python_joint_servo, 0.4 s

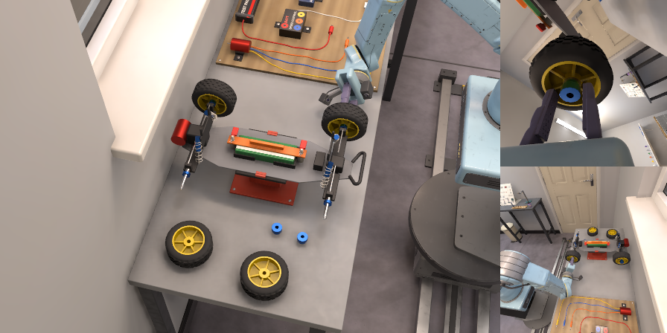R joints 5 49 8 122 57 101 95, 479 199 114, 0 100 0, -45 0 -89, 34. Torso joints 494. Base. Camera 463 1164 1301, 15 -53 -83, -97 -25 -2
arm.servo_j([0.095, 0.848, 0.139, 2.133, 1.000, 1.771, 1.652])
arm.gripper.move(0.034)
torso.move(0.494)
base.move(0.000, 0.000, 0.000)

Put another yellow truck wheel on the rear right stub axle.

arm.servo_j([0.169, 0.852, 0.149, 2.133, 0.930, 1.776, 1.655])
